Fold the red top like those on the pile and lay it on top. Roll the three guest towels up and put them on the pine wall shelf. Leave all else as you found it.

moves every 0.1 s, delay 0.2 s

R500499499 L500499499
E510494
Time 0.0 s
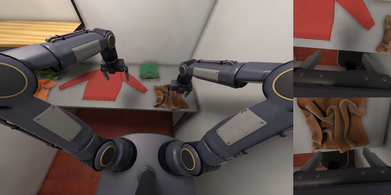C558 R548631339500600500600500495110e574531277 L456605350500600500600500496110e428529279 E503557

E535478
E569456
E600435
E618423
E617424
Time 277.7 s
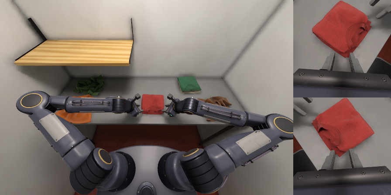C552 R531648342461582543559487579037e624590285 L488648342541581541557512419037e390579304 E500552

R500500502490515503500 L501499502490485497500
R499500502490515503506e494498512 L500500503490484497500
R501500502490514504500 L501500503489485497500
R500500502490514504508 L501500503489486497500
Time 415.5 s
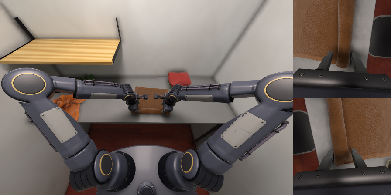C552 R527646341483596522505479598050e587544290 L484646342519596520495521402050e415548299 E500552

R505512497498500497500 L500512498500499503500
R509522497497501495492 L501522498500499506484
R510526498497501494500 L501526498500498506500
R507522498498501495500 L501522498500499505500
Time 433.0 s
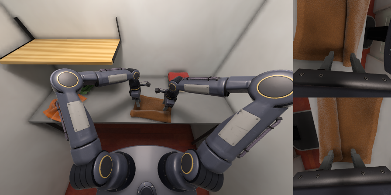C552 R530644342485599508506493600047e585544291 L485645348513597479494479402044e421559314 E500552

R500499494511500501500 L500497491517500499504
R500499495508500501500 L500499489518500498500
R499499497504500501503 L500499488517500497507
L499499487515500497500
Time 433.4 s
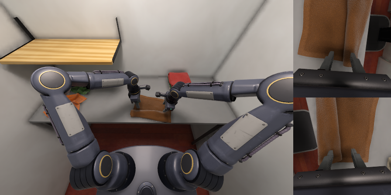C552 R530644340484597520506480598047e584540285 L485644346514599498494499400044e419550304 E500552

L499499488513500497500
L500500491508500498500
hold
hold
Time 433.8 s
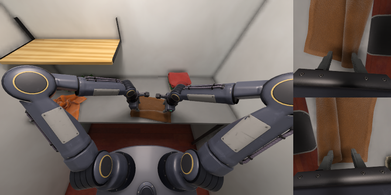C552 R530644340484596522506479598050e584540285 L484644341518596519494521402051e418544295 E500552

L500499499
hold
hold
hold
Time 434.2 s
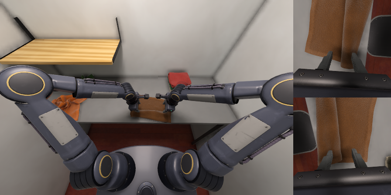C552 R530644340484596522506479598050e584540284 L485644341518596519494520402051e419544295 E500552

R503509494498498498500 L506500510498500497493
R506518489497496497497 L512500520496500495487
R506522489497496497500 L516500525495499494500
R505519492 L518500523495499495481
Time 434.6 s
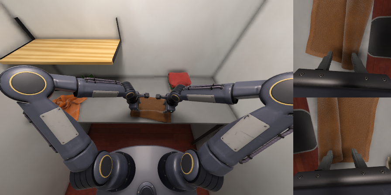C552 R531647338485597519503481598050e585541287 L487644345522596516495518402051e418547299 E500552

R503518495499499499500 L519500522495499495500
R501517498 L520500521495499495495
R499514499 L520500519496499495500
R500510499500500500492 L521500517496499496494
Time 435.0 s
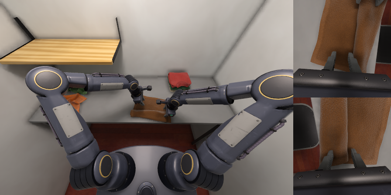C552 R532655336486598517501483598047e584543291 L495644354528596509497511401027e420554309 E500552

R500506498 L522501514496499496500
R501503498500500500492 L524502513495499496495
R500501496 L526503511495500496500e513522521
R500500496501500500492 L528504510495500497485
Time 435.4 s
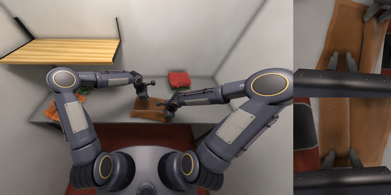C552 R532658336486598517501483599031e583544293 L505645361534594503499503400016e425561316 E500552

R500500495 L531508509494500497500
R500500496500500500490 L534510508494500497500
R500501495500500500500 L534513507494500497500
R500500496500500500492 L532514507495500497500
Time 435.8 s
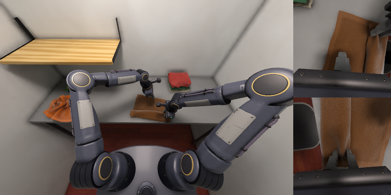C552 R532658335486598517501483598015e583544293 L516648365537593495499496400000e433570325 E500552

R500500496500500500493 L526515505497499498500
R500501497500500500495 L521514504498499498500
R500501497500500500495 L515515503
R499501498500500500495 L510516502
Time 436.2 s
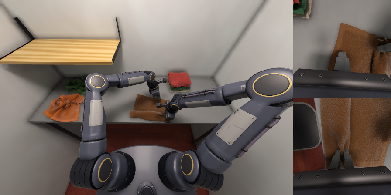C552 R532659333486597517501483598010e583543292 L527654367540591490499490401000e442578330 E500552

R499499499498500500500 L506514501
R500498500497500500500 L504511501
R500498501495500500500 L502507500
R500498501494500500500 L500502500
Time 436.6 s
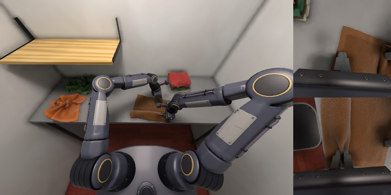C552 R532658334486598515501485599008e583544292 L531661369541591490499489401000e446583331 E500552

R499498501494500500500 L499501502
R499498501495500500500 L498501504
R499499501495500500500 L497501507501500500500
R500500500495500500500 L495501510502500500500
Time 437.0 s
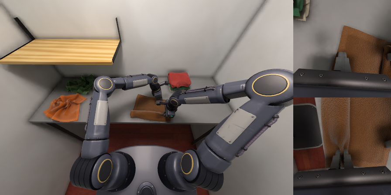C552 R532658334486599508501492600008e585546294 L531661370541591490499490401000e446583332 E500552

R500500500495500500500 L493501513503500500500
R499499499495500500500 L491501515503500501500
R499499499495500500500 L490501518504500501500
R499500499495500500500 L489501521504500500500
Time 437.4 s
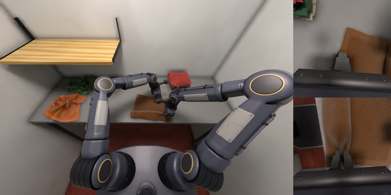C552 R532658335486599501501499600008e586548297 L529661374541591493499493400000e446584332 E500552

R500500500495500500500 L488500524505500500500
R500500499495500500500 L488500524505500500500
L491501517
L496501507502500500500
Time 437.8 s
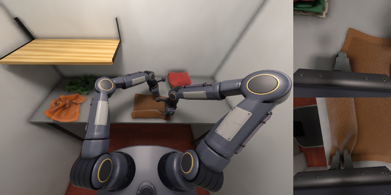C552 R532658335486599494501507600008e587550299 L525661384541591498499499400000e446586333 E500552

hold
L498500500
hold
hold
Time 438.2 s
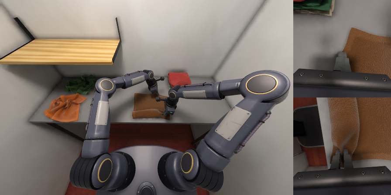C552 R532658335486599494501507600008e587551299 L524661385541591499499500400000e446587333 E500552

hold
R499499499500500500510 L498494500
R500499499500500500526 L498487499
L498483497
R500497499500500500534 L496483494500500500513
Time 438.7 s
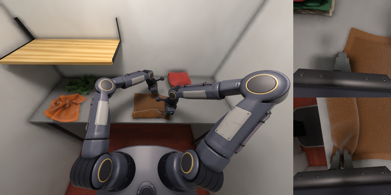C552 R532658334486599494501506600008e587550298 L524659385541591499499500400000e446585332 E500552

R500490499500500502500 L489482490500500499500e482490495
R500482500501500504523 L480481484500500497527
R501478499503500506500 L470482475500500495500
R502479499503500508506 L463483469500500493540
